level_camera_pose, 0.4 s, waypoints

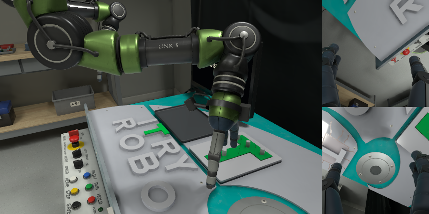R 114 321 417, 0 100 0, 46 0 89, 126, tips 0 -75 146, 12 74 147, -12 74 147. L -220 278 961, 0 100 0, -46 0 -89, 126, tips 0 75 145, 12 -74 147, -12 -74 147. Camera 459, -2 42 91, 100 5 0
R529580354500600500546500589126t500500500i500500500m500500500 L445569490500600500454500411126t500500500i500500500m500500500

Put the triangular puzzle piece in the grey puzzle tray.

R530580376500600500533500594126 L428569499500600500467500406126
